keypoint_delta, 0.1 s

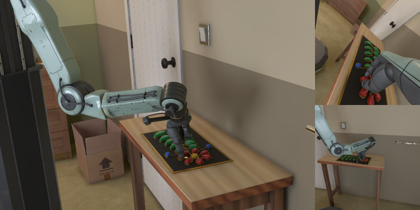R 43 542 1241, 17 99 1, -3 -1 100, 5, tips 19 39 149, 21 73 150, 8 54 76, -13 51 67. Base. Camera 575, -2 29 96, 100 7 0

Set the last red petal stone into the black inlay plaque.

R501508500499499505499499495t500508498i501493498m500500500r500500500 B500500500
